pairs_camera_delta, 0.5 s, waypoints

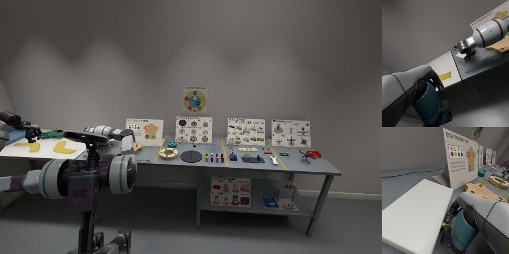R -918 208 1881, -20 80 56, 91 -7 42, 0, tips 23 44 133, 27 69 137, 9 56 79. L -1152 106 1337, -1 93 38, 12 38 -92, 9, tips 24 -37 133, 26 -79 135, 8 -54 93. Base. Camera 949, 1 -93 -38

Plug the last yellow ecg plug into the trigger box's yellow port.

R: position x=+0 y=+1 z=+0 rotation rx=+0.1 ry=+0.5 rz=+0.0 thumb thumb_x=+0 thumb_y=-2 thumb_z=+0 index index_x=+0 index_y=+1 index_z=+0 middle middle_x=+0 middle_y=+0 middle_z=+0 | L: position x=+0 y=+0 z=+1 grip=+1 thumb thumb_x=+0 thumb_y=+1 thumb_z=+0 index index_x=+0 index_y=+0 index_z=+0 middle middle_x=+1 middle_y=-1 middle_z=+0 | base forward=+0 left=+0 turn_left=+0.0
